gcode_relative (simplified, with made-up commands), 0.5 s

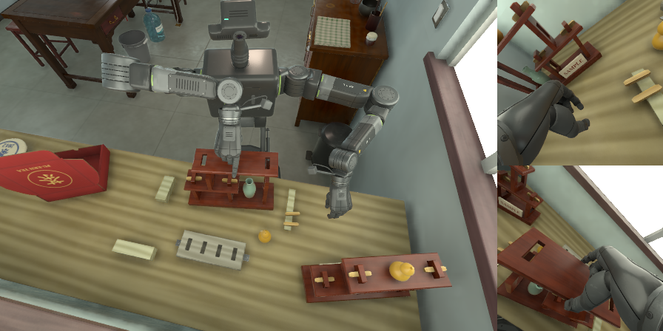R 421 -14 296, 0 0 -100, 100 -9 0, 57, tips 15 -1 125, 15 97 126, 7 45 62, -10 43 55, -22 42 51. L 514 329 74, 0 0 -100, -100 -2 0, 11, tips 15 -28 125, 15 -65 126, 7 -43 74, -10 -40 67, -21 -39 59. Base. Camera 827 25 947, -51 0 -86, 2 100 -1

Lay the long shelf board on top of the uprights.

T1 G91 G1 X-4.3 Y3.0 Z-13.6 A0.0 B0.0 C0.0 S41.5
T2 G91 G1 X0.0 Y0.0 Z0.0 A0.0 B0.0 C0.0 S10.7
